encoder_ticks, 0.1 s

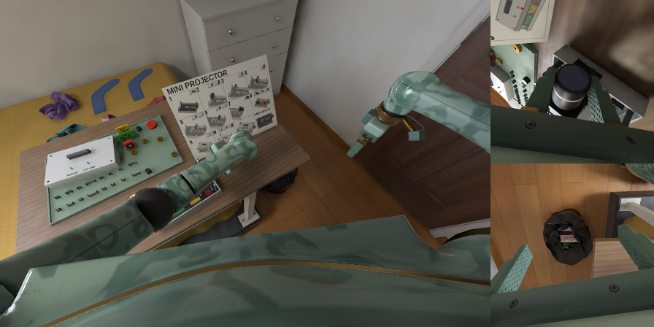R joints 36 69 -43 99 103 -101 20, 400 -441 980, 0 0 -100, -56 83 0, 110. L joints 39 -7 -61 58 45 -134 -134, 448 79 865, 20 59 -78, -76 -41 -50, 40. Torso joints 445. Base. Head -8 60. Camera 100 -9 1465, 49 -7 -87, -13 -99 0
2452,2834,1553,3171,3217,893,2278,110,2488,1964,1356,2704,2564,522,523,40,445,0,0,2048,1961,2734

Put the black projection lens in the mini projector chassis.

2452,2834,1553,3171,3217,893,2278,110,2498,1957,1330,2660,2552,579,506,30,445,0,0,2048,1961,2734
